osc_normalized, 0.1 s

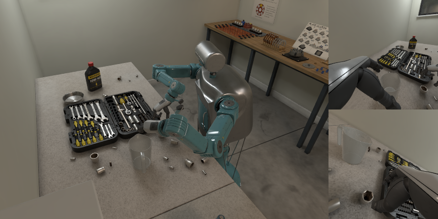R 448 101 959, 0 17 -99, 100 -1 0, 35, tips 15 12 124, 15 81 125, 6 43 74. L 521 395 1143, -21 -58 -79, -94 34 0, 96, tips 15 12 123, 21 -106 124, 4 -106 125. Base. Camera 628 1178 1807, -15 -80 -57, -98 18 1

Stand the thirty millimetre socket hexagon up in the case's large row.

[0.002, 0.017, -0.055, 0.000, 0.000, 0.000, 0.26, 0.000, 0.000, 0.000, 0.000, 0.000, 0.000, 0.000, 0.000, 0.000, 0.000, 0.000, 0.000, 0.000, 0.000, 0.000, -1.00, 0.000, 0.000, 0.000, 0.000, 0.000, 0.000, 0.000, 0.000, 0.000, 0.000, 0.000, 0.000]
